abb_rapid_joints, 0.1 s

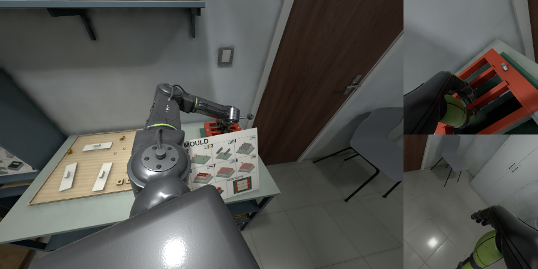R joints 131 92 -86 125 -85 96 -147, 331 -378 1210, 0 0 -100, 100 1 0, 96, tips 15 -12 123, 21 106 124, 4 106 125, -13 107 122, -28 104 102. L joints 80 78 -105 91 46 -69 103, 434 579 883, 0 1 -100, -30 -95 -1, 5, tips 15 -35 124, 24 -56 125, 6 -55 124, -10 -43 56, -22 -42 50. Torso joints 460. Base. Head 66 43. Camera 55 76 1434, 30 67 -68, 91 -41 0
T_ROB_R: MoveAbsJ [131.2,92.4,-86.0,125.3,-85.2,96.5,-147.2], vmax, fine, tool0;
T_ROB_R: g_MoveTo 96.0;
T_ROB_R: Set_thumb [15.0,-12.1,123.1];
T_ROB_R: Set_index [21.1,105.7,124.2];
T_ROB_R: Set_middle [4.0,106.3,125.3];
T_ROB_R: Set_ring [-12.5,106.7,121.6];
T_ROB_R: Set_little [-28.1,104.4,102.2];
T_ROB_L: MoveAbsJ [80.1,78.1,-104.5,91.1,46.3,-68.9,102.7], vmax, fine, tool0;
T_ROB_L: g_MoveTo 5.2;
T_ROB_L: Set_thumb [14.8,-35.4,124.0];
T_ROB_L: Set_index [23.5,-55.8,125.2];
T_ROB_L: Set_middle [6.0,-55.5,124.1];
T_ROB_L: Set_ring [-9.9,-42.9,55.6];
T_ROB_L: Set_little [-21.8,-42.0,50.5];
Set_torso [459.7];
Set_base [0.0,0.0,0.0];
Set_head [65.9,43.1];

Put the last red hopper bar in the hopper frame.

T_ROB_R: Set_thumb [14.9,-12.0,123.1];
T_ROB_L: MoveAbsJ [79.7,77.7,-104.5,90.4,47.0,-68.2,102.4], vmax, fine, tool0;
T_ROB_L: g_MoveTo 0.0;
T_ROB_L: Set_thumb [15.2,-48.8,119.4];
T_ROB_L: Set_index [22.0,-49.9,123.3];
T_ROB_L: Set_middle [5.5,-48.1,120.2];
T_ROB_L: Set_ring [-10.0,-43.2,55.5];
T_ROB_L: Set_little [-21.5,-42.0,50.4];
